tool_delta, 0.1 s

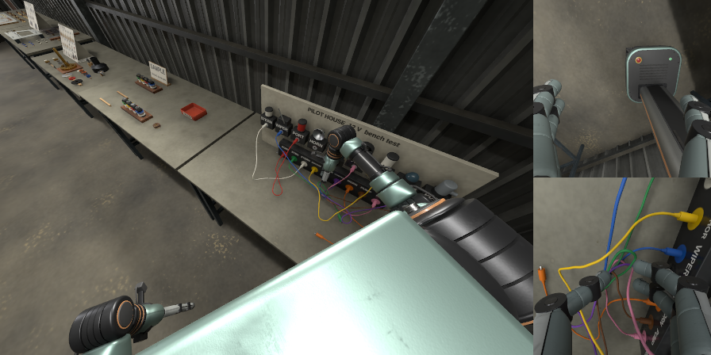R 258 643 476, 0 100 0, 39 0 92, 24, tips 0 -21 145, 12 20 146, -12 19 146. L -302 667 -19, 1 100 0, 93 -1 36, 126, tips 0 75 145, 12 -74 147, -12 -74 147. Base. Head -26 53. Camera 799, 0 80 60, 100 0 0

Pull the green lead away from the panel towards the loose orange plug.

R495500494500500519497t500502500i500498500m500499500 L500500500 B500500500
